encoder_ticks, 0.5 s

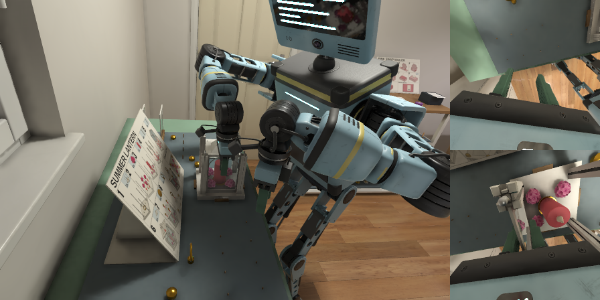R joints 126 10 -108 96 -76 74 -77, 438 7 991, 0 0 -100, -37 -93 0, 20. L joints 119 52 -84 102 98 -101 2, 483 280 1092, 0 0 -100, -76 -65 0, 47. Torso joints 460. Base. Camera 827 648 1514, -45 -73 -51, -88 47 8
3477,2162,816,3145,1189,2884,1176,20,3401,2637,1087,3207,3164,897,2072,47,460,0,0,2048

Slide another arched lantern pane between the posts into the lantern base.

3521,2168,840,3140,1235,2917,1161,20,3401,2636,1087,3207,3164,897,2072,47,460,0,0,2048
